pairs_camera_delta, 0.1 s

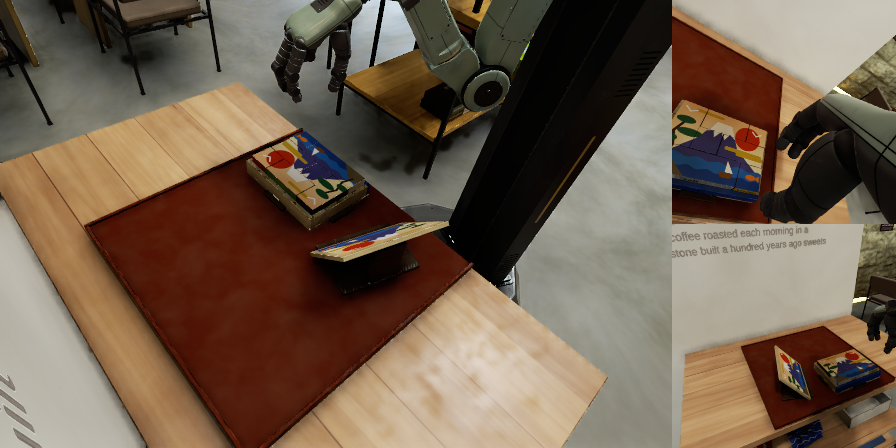R -39 -249 778, -10 66 75, -90 26 -35, 57, tips 20 18 149, 31 94 150, 8 94 150, -14 48 80. Base. Camera 591, 10 -65 -75

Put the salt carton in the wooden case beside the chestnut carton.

done
